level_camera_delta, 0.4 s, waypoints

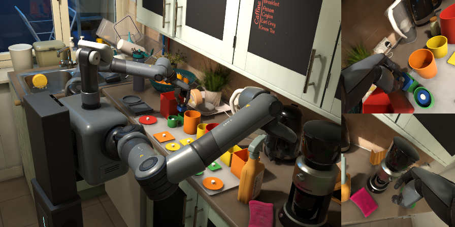R 352 611 938, 0 100 0, 100 0 4, 8, tips 17 29 123, 25 63 125, 6 44 75, -13 41 66. L 89 792 1694, 1 100 -1, -98 0 -20, 1, tips 15 -34 123, 24 -58 125, 6 -45 64, -14 -42 57. Base. Camera 1826, 2 45 89, 100 -4 0

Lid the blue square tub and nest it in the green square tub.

R500500500500500500499t500500500i500500500m500501500r500500499 L517518513500522499499t504489496i499512496m500500500r500500500 B500500500
